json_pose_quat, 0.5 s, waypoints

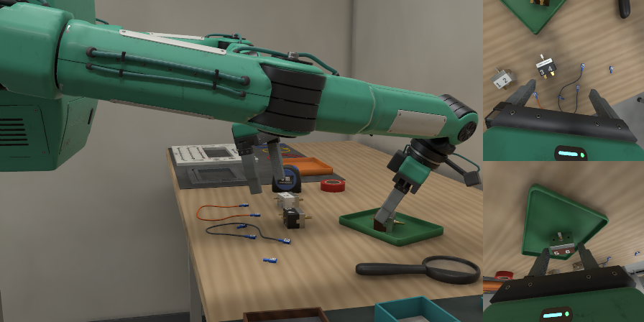R 705 -10 860, -42 25 -87, -49 -87 -1, 58. L 480 14 921, 20 -11 -97, -50 -87 0, 110. Camera 349 -927 1150, 8 98 -20, 100 -9 -1
{"right": {"position": [0.705, -0.010, 0.860], "rotation": [0.071, -0.935, 0.245, 0.246], "gripper": 0.058}, "left": {"position": [0.480, 0.014, 0.921], "rotation": [0.028, 0.960, -0.256, 0.111], "gripper": 0.110}}

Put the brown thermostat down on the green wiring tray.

{"right": {"position": [0.677, -0.011, 0.944], "gripper": 0.110}, "left": {"position": [0.480, 0.014, 0.922]}}
